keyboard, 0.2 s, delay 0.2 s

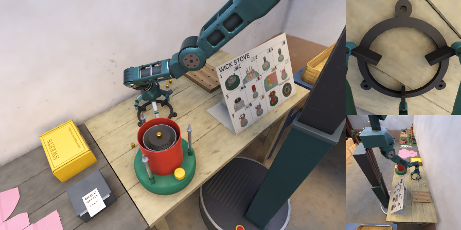R -150 684 698, 0 100 0, -69 0 -73, 148, tips 0 -93 146, 81 47 145, -79 46 147. Base. Camera 707, -6 72 69, 100 9 0

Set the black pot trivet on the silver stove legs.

> r24 s4 q3
